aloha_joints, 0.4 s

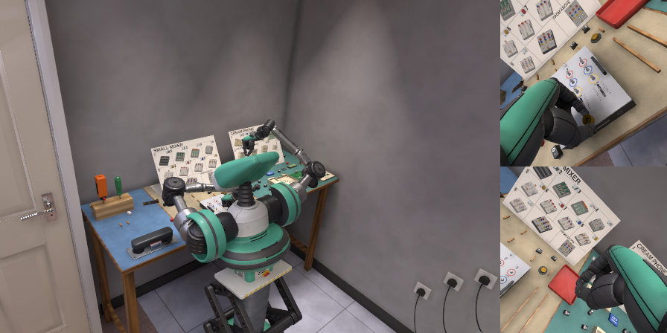R joints 130 79 -79 108 95 -90 21, 470 -336 292, 2 1 -100, 98 17 2, 0, tips 15 41 123, 17 53 126, 7 44 68, -10 41 61, -21 41 55. L joints 110 -3 -94 111 62 -96 110, 353 -159 50, 0 0 -100, -100 6 0, 5, tips 16 -33 125, 15 -61 126, 7 -45 64, -10 -43 57, -22 -42 52. Torso joints 191. Base. Camera -785 764 1065, 66 -60 -45, -63 -77 8
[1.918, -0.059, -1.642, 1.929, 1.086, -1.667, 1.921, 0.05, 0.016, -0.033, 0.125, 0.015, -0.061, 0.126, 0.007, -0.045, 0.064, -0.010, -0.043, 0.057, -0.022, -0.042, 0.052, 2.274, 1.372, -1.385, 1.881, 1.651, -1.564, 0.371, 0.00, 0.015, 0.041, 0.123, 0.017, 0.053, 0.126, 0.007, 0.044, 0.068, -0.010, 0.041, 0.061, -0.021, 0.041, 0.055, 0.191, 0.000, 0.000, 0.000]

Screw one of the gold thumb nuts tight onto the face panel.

[1.835, 0.242, -1.617, 2.044, 1.105, -1.095, 0.959, 0.00, 0.015, -0.042, 0.122, 0.016, -0.051, 0.124, 0.007, -0.045, 0.064, -0.010, -0.043, 0.056, -0.022, -0.042, 0.051, 2.274, 1.371, -1.385, 1.878, 1.650, -1.564, 0.370, 0.00, 0.015, 0.045, 0.123, 0.018, 0.050, 0.125, 0.007, 0.044, 0.068, -0.010, 0.041, 0.061, -0.021, 0.040, 0.055, 0.190, 0.000, 0.000, 0.000]
